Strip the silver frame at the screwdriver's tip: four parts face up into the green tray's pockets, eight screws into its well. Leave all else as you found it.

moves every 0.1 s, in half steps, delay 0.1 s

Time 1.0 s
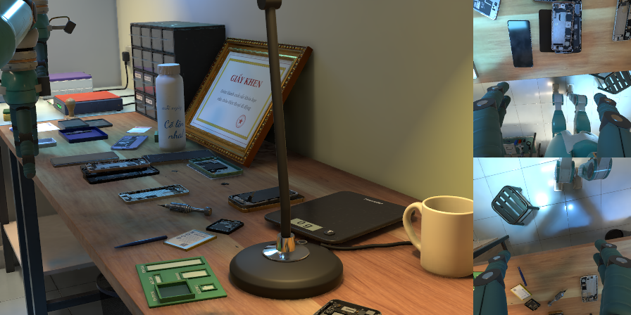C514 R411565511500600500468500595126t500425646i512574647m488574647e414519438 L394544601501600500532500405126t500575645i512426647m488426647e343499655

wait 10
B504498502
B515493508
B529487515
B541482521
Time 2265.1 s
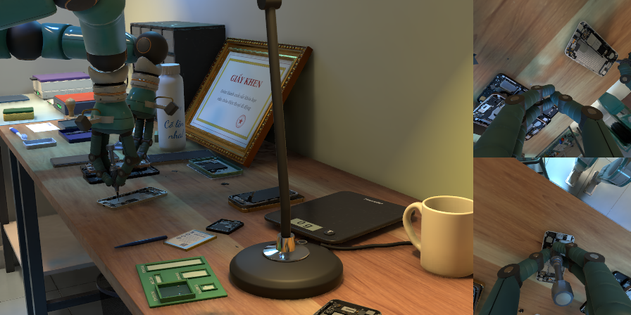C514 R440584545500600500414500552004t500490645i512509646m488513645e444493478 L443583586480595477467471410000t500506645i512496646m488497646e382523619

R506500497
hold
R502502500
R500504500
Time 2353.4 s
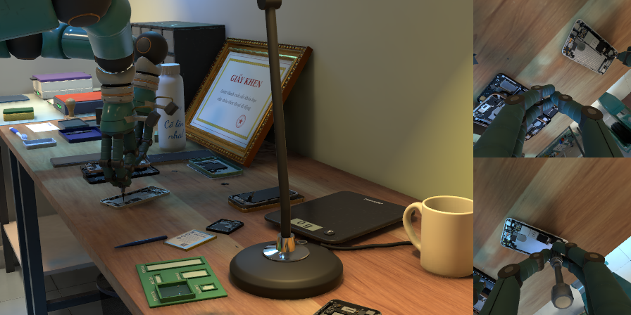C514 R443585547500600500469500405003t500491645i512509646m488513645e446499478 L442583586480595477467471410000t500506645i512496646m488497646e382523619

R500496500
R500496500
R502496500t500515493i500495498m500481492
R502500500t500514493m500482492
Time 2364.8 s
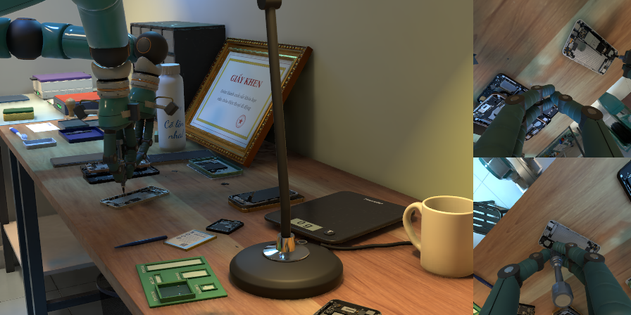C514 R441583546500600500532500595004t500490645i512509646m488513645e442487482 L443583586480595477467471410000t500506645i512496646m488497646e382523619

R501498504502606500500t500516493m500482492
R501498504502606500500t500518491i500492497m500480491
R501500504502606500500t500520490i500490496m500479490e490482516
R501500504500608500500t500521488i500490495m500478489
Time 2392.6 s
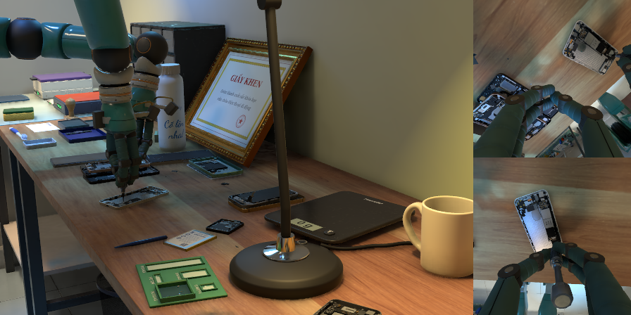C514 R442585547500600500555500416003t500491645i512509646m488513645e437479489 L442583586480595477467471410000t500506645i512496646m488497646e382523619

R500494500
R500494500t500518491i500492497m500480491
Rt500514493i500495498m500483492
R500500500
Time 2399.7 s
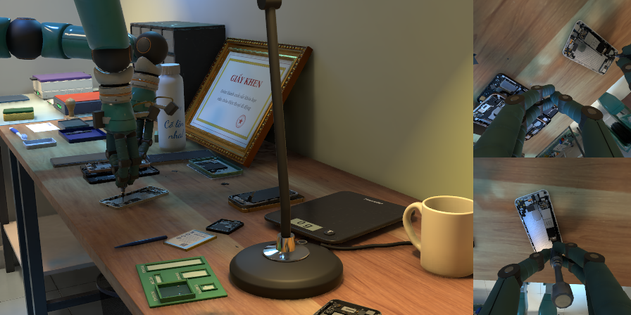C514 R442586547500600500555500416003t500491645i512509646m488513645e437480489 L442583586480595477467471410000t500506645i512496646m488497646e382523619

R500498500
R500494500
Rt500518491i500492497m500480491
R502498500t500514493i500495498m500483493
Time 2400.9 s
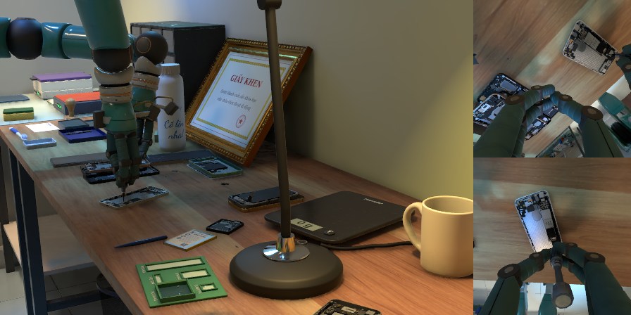C514 R442585547500600500555500416004t500491645i512509646m488513646e437480489 L442583586480595477467471410000t500506645i512496646m488497646e382523619

Rt500518490i500491496m500479490
Rt500521489i500489495m500478489
hold
Rt500520489
Ri500490496
hold
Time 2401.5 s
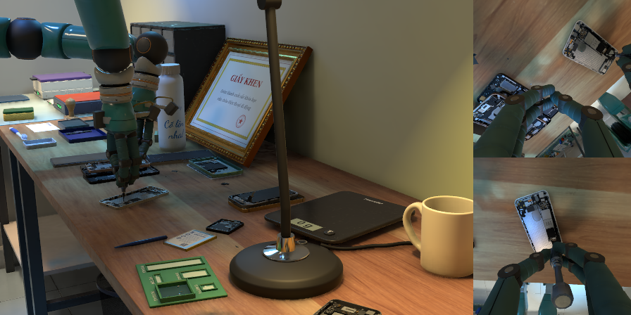C514 R442586547500600500555500416003t500491645i512509646m488513645e437480489 L442583586480595477467471410000t500506645i512496646m488497646e382523619

hold
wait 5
R500498500
R500494500
Rt500518491i500492497m500480491
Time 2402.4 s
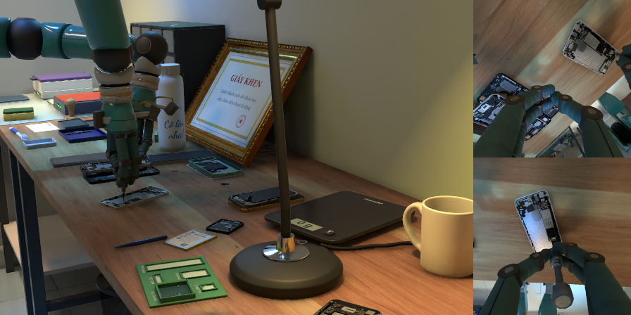C514 R442585547500600499555500416003t500491645i512509646m488513645e437480489 L442583586480595477467471410000t500506645i512496646m488497646e382523619

Rt500514493i500495498m500483492
hold
R500502500
R500504500m500483493
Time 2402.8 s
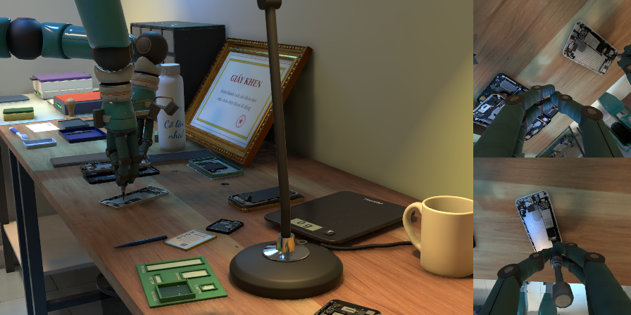C514 R442585547500600500555500416004t500490645i512509646m488513645e437479489 L443583586480595477467471410000t500506645i512496646m488497646e382523619

R500506500
hold
R500504500
hold
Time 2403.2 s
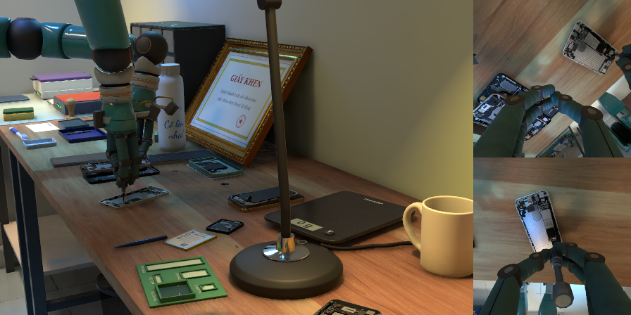C514 R442585547500600500555500416004t500490645i512509646m488513645e437480489 L443583586480595477467471410000t500506645i512496646m488497646e382523619

Rt500515493i500494498m500482492
Rt500517491i500492497m500480491
Rt500520490i500490496m500478490
Rt500521489i500489495
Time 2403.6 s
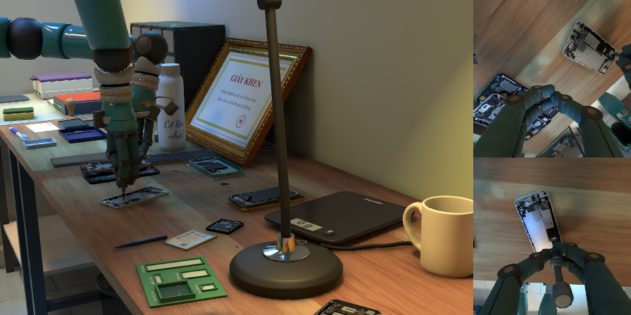C514 R442586547500600500555500416003t500491645i512509646m488513645e437480489 L442583586480595477467471410000t500506645i512496646m488497646e382523619

hold
hold
hold
hold
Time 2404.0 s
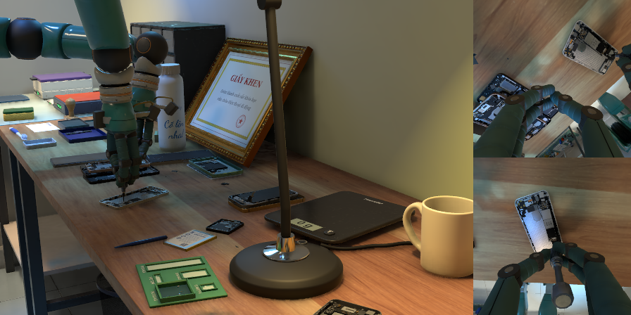C514 R442586547500600500555500416003t500491645i512509646m488513645e437480489 L442583586480595477467471410000t500506645i512496646m488497646e382523619

hold
hold
hold
hold
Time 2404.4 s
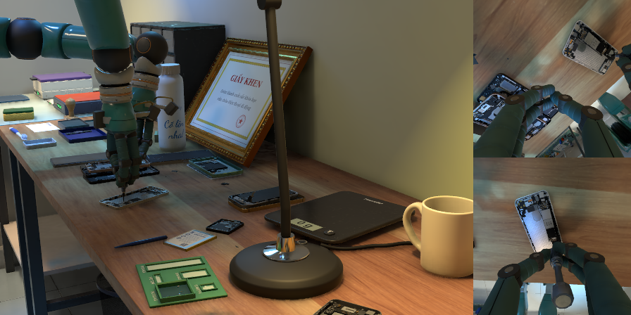C514 R442586547500600500555500416003t500491645i512509646m488513645e437480489 L442583586480595477467471410000t500506645i512496646m488497646e382523619

hold
R498504498500472500500
R498504498500440500500
R498504498500418500500e509514490
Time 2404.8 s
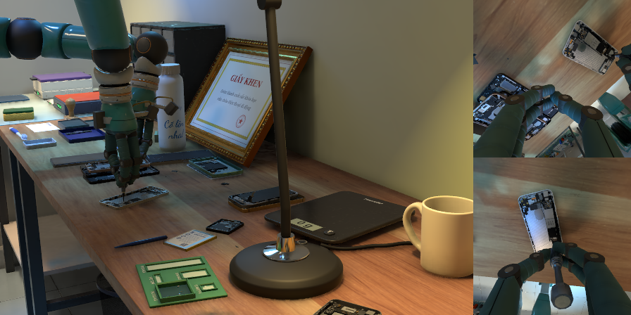C514 R442586547500600500571500429003t500491645i512509646m488513645e438481488 L442583586480595477467471410000t500506645i512496646m488497646e382523619

R498504500498406500500
R496504499498398500500
R497504496500396500500e510516486
R497504496500396500500
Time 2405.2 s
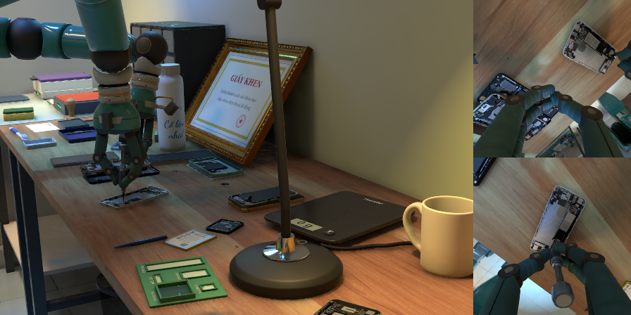C514 R441586547500600500599500484003t500491645i512509646m488513645e440484486 L442583586480595477467471410000t500506645i512496646m488497646e382523619

R497504496498398500500
R499504494498398500500
R499504494500404500500e506512489
R499504496500438500500
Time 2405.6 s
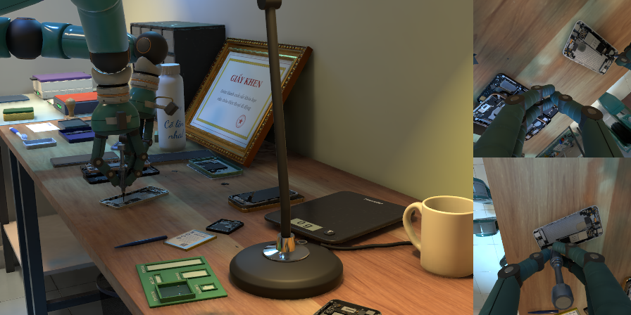C514 R441585547500600500579500561003t500491645i512509646m488513645e442488483 L443583586480595477467471410000t500506645i512496646m488497646e382523619

hold
hold
hold
hold
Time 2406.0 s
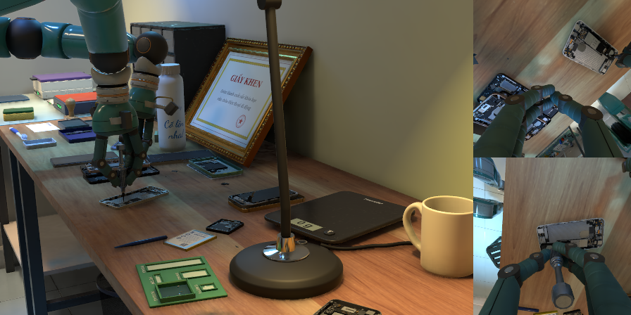C514 R441585547500600500573500569003t500491645i512509646m488513645e442488483 L442583586480595477467471410000t500506645i512496646m488497646e382523619

hold
hold
hold
hold
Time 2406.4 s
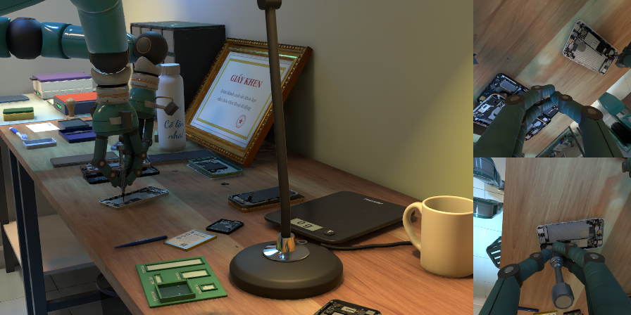C514 R441585547500600500573500569003t500491645i512509646m488513645e442488483 L442583586480595477467471410000t500506645i512496646m488497646e382523619

hold
hold
hold
hold
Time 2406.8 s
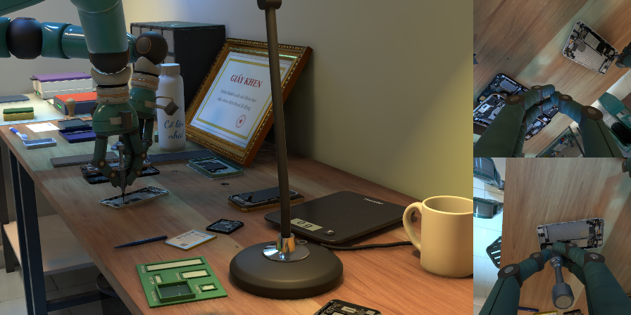C514 R441585547500600500573500569003t500491645i512509646m488513645e442488483 L442583586480595477467471410000t500506645i512496646m488497646e382523619

R502504498500468500500
R501504496498436500500i500490496m500477489
R501504496498414500500
R501504496498402500500e505514493
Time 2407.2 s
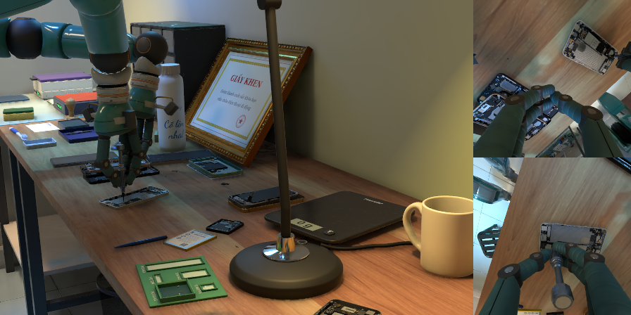C514 R441585546500600500541500591003t500491645i512509646m488513645e443490481 L442583586480595477467471410000t500506645i512496646m488497646e382523619

R503504495500396500500
R503504495500394500500e505514493
R503504495498394500500
R504504497498394498500e504512497
